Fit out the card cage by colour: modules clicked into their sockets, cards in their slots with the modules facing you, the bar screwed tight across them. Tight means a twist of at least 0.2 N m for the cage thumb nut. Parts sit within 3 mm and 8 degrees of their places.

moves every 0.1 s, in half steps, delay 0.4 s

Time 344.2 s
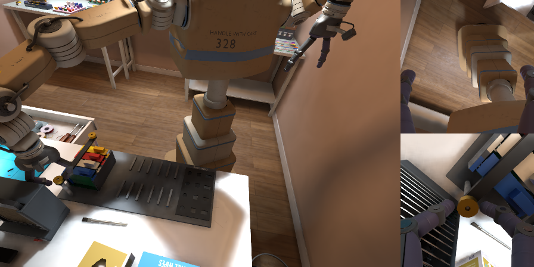C546 R401641321500600501585500553031t500476646i500523646e419551367 L596561393500600500407500463126t500575646i500426647e637482432

R503496503499520499500t500502499i500498499
R503496506497532500500t500508497i500489496
R501496504499566501500t500515494i500481492
R503496506500600500500t500518492i500475489
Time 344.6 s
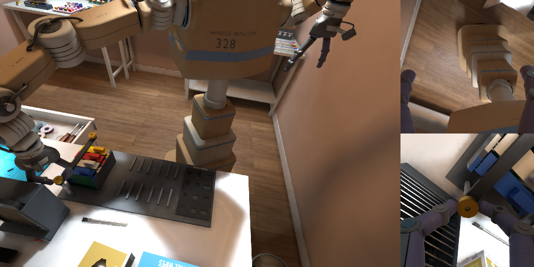C546 R401641321500600501587500549023t500481647i500520647e419551367 L596561394500600500407500463126t500575646i500426647e637482432

R503496506500618500500t500517493
R504496504499626501500
R504496504499624501500
R504496504500618500500
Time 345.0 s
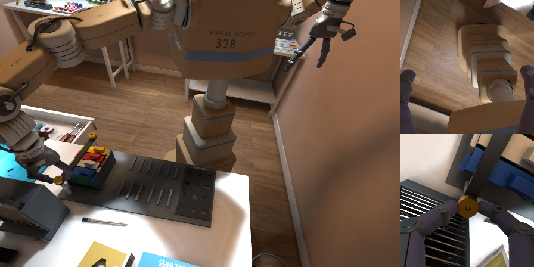C546 R401641321500600500599500516020t500482646i500519646e419551368 L596561394500600500407500463126t500575646i500426647e637482432

R504496504499578499500
hold
R503496503500504500500
R503496503500500500500
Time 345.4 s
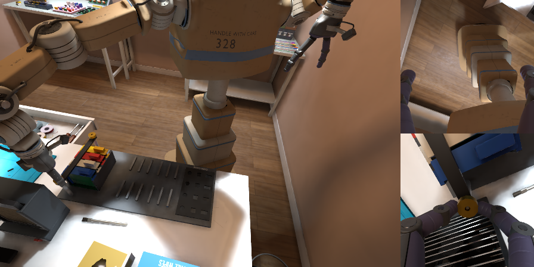C546 R401641321499600500582501443019t500482646i500518646e419553368 L596561394500600500407500463126t500575646i500426647e637482432

hold
hold
R504496504500496500500t500513495i500482493
R504496504500490500500t500504498i500494498
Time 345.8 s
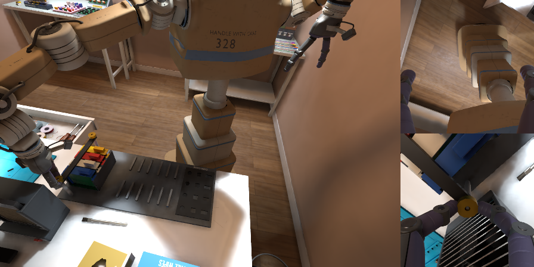C546 R401641321500600501557501418019t500482646i500518646e419554368 L596561394500600500407500463126t500575646i500426647e637482432

R503496503500476500500t500499500i500501500
R501496504500460500500t500497500i500503500
R503496506500426500500t500496500i500505500
R503496506500394500500
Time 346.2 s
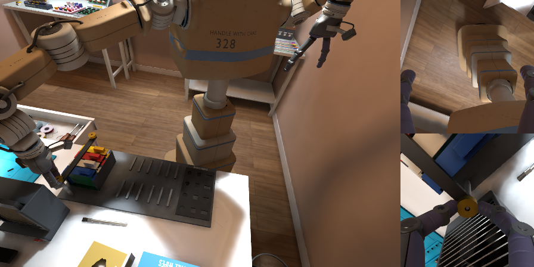C546 R401641322500600501559501419020t500482646i500518646e419554368 L596561394500600500407500463126t500575646i500426647e637482432

R501496504500378500500
R501496504500376500500t500499500
R501494504500378500500t500499500
R501494504500384500500
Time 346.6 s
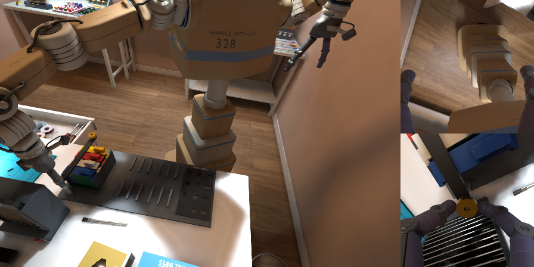C546 R401641321500600501585501448027t500478646i500522646e419553367 L596561393500600500407500463126t500575646i500426647e637482432

R501496504500422500500
R501498504500468500500
hold
hold
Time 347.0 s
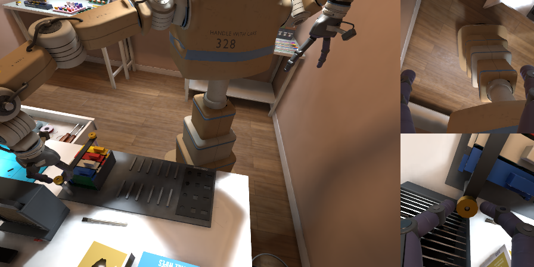C546 R401641321500600501595500532031t500476646i500523646e419552367 L596561393500600500407500463126t500575646i500426647e637482432

R504496504500504500500t500505500i500495500
R503496506500508500500
R501496504500510500500t500505500
R501496504500514500500t500501500i500495500
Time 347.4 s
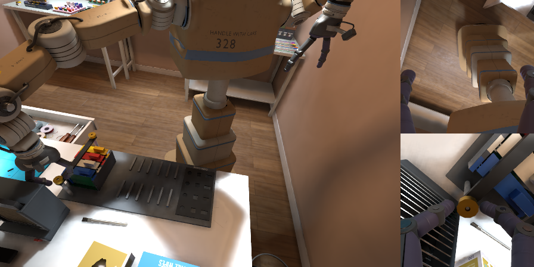C546 R401641321500600501584500554031t500476646i500523646e419551367 L596561393500600500407500463126t500575646i500426647e637482432

R501496504499520501500t500503499i500494498
R503496506499530501500t500510496i500486494
R501496504500554500500t500516493i500478490
R501496504500578500500t500517493i500477490
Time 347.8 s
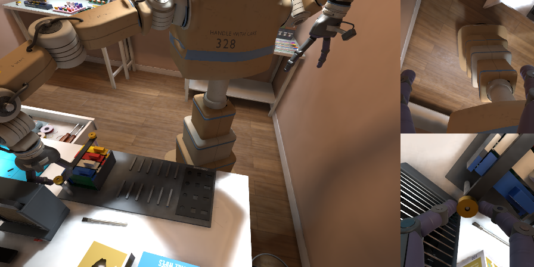C546 R401641321500600501587500549024t500480646i500520647e419551367 L596561394500600500407500463126t500575646i500426647e637482432

R501494504499590501500
R503494506499592501500
R503494506500594500500t500515494i500477490
R501494504500596500500
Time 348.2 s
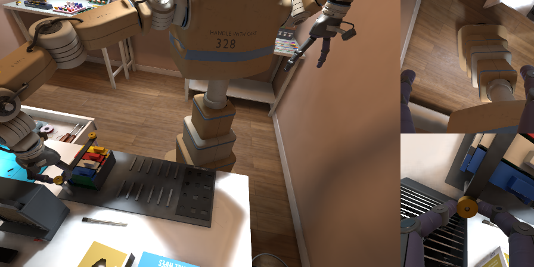C546 R401641321500600501598500520020t500482645i500518646e419552367 L596561394500600500407500463126t500575646i500426647e637482432

R503494503499594501500
R503494506499588501500
R503494506499558499500
R501494504499524499500
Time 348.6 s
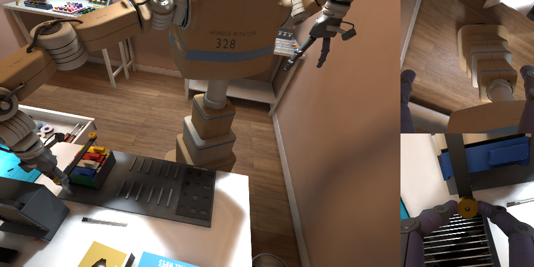C546 R401641321500600501590501456020t500482645i500518646e419553367 L596561393500600500407500463126t500575646i500426647e637482432

hold
hold
hold
hold
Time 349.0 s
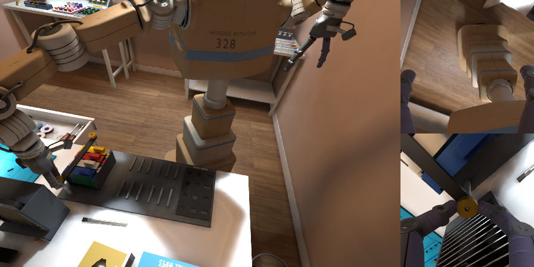C546 R401641321500600500558500418020t500481645i500518646e419554368 L596561393500600500407500463126t500575646i500426647e637482432

R503492503
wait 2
R504492504500498500500t500512495i500483493
R504492504500492500500t500504499i500494498
R501492504500478500500t500499500i500501500
R501492504500462500500t500497500i500503500
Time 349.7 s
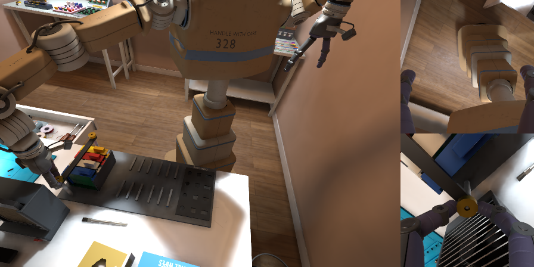C546 R401641321500600500558500418020t500481646i500518646e419554367 L596561393500600500407500463126t500575646i500426647e637482432

R504494504500430500500t500497500i500503500
R503496506500398500500i500503500
R501496504500384500500t500498500
R501496504500380500500i500502500
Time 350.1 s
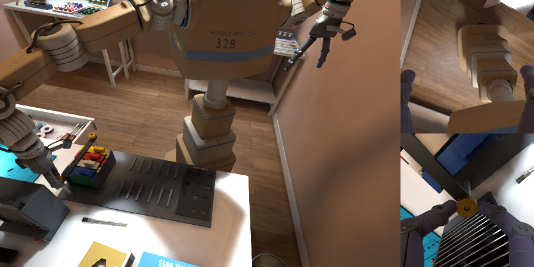C546 R401641321500600501564500423023t500480646i500519646e420554367 L596561393500600500407500463126t500575646i500426647e637482432

R504496504500380500500
R503496506500384500500t500499500
R501496504500424500500
R501496504
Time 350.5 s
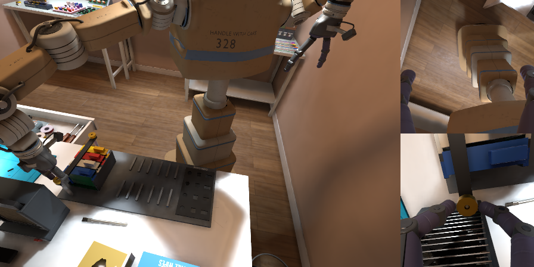C546 R401640321500600501594500467028t500477646i500522646e420553367 L596561394500600500407500463126t500575646i500426647e637482432

hold
hold
hold
hold
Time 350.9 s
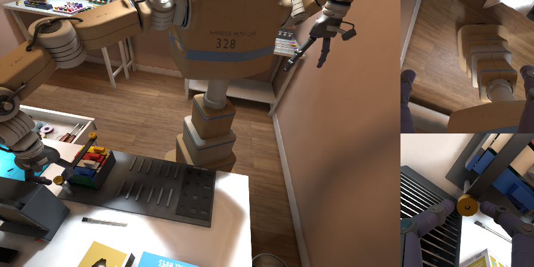C546 R401640321500600501588500548031t500476646i500523646e419551367 L596561394500600500407500463126t500575646i500426647e637482432

R503498506
hold
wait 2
Rt500505500i500496500
R501496504500504500500
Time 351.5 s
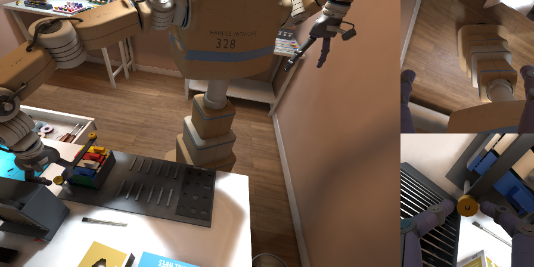C546 R401641321500600501587500550031t500476646i500523646e419551367 L596561393500600500407500463126t500575646i500426647e637482432

R501496504500506500500t500505500i500496500
R501496504499510501500t500502500i500499500
R503496503499520501500t500507498i500490497
R501496504500530500500t500514495i500479492
R503496506500538500500t500519492i500471487
R503496506500542500500t500512495i500480492
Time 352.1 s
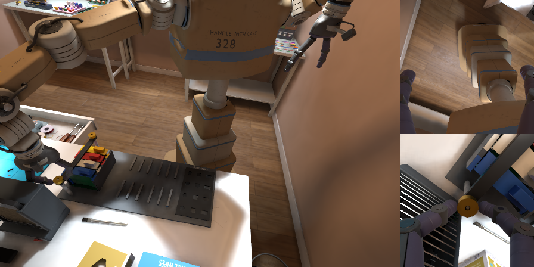C546 R401641321500600501588500547025t500480646i500521647e419552367 L596561393500600500407500463126t500575646i500426647e637482432

R501496504500528500500t500513495i500480492
Rt500515494i500478491
R503496503499502501500t500517493i500475489
Rt500518492i500473487
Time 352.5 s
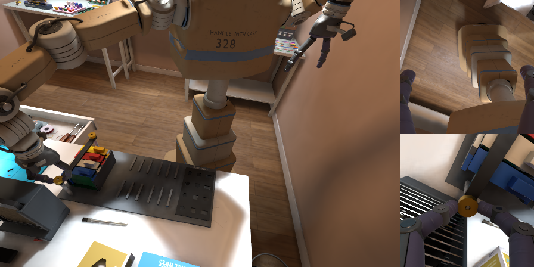C546 R401641321500600501595500530020t500482646i500519646e419552367 L596561393500600500407500463126t500575646i500426647e637482432

hold
R501496504499504499500
R501496504499516499500
R501496504500532500500
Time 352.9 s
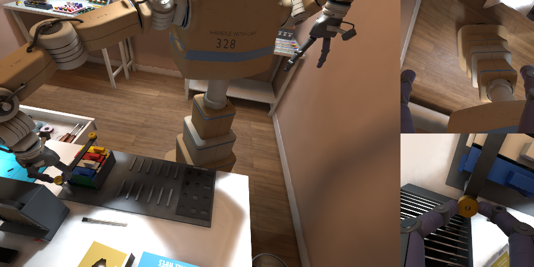C546 R401641321499600501598501518019t500482645i500518646e419552367 L596561394500600500407500463126t500575646i500426647e637482432

R501496504500550500500
R501496504500558500500
R503496506500542500500
hold
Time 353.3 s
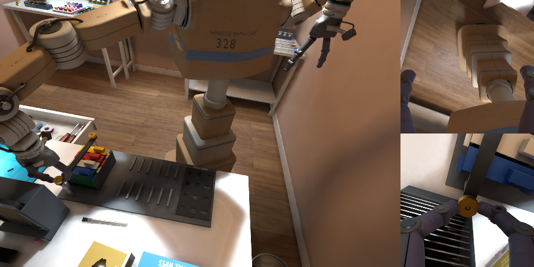C546 R401641321500600500599500513019t500483645i500518646e419552367 L596561394500600500407500463126t500575646i500426647e637482432

hold
hold
R503496506499516501500
R501496504499534501500
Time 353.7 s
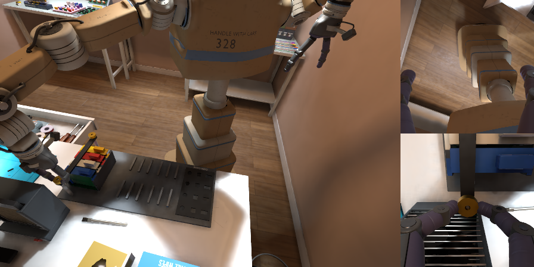C546 R401641321500600501598500481019t500483645i500518646e420553367 L596561393500600500407500463126t500575646i500426647e637482432

R501496504500552500500
R503496503500560500500
R504496504500542500500
R503496506500518500500
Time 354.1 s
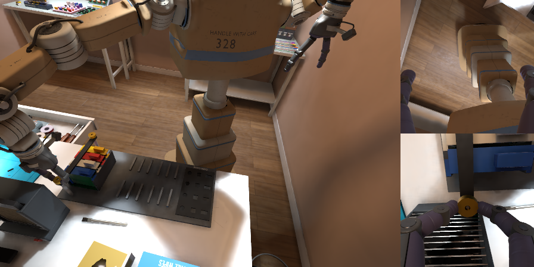C546 R401641321500600500596501473019t500483645i500518646e419553367 L596561393500600500407500463126t500575646i500426647e637482432

hold
hold
R503496503499518501500
R503496503499534501500
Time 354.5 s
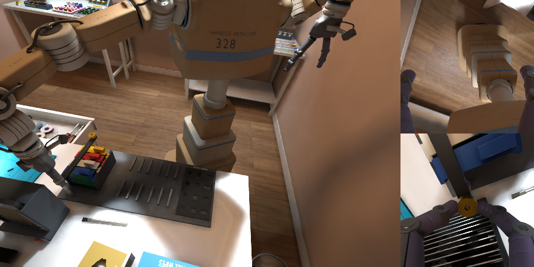C546 R401641321500600501584501446020t500482645i500518646e420554367 L596561393500600500407500463126t500575646i500426647e637482432

R501496504500548500500
R504496507500554500500
R507496507500538500500
hold
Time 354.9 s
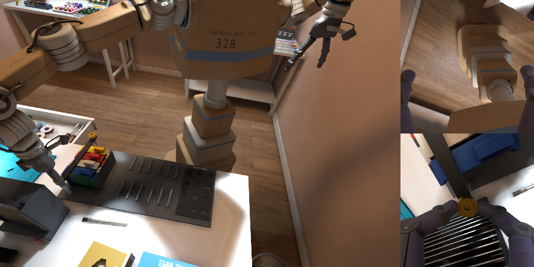C546 R401641321499600500579501439020t500482645i500518646e420554367 L596561394500600500407500463126t500575646i500426647e637482432

hold
Ri500475489
Rt500514494i500481492
R510494510t500505498i500493498
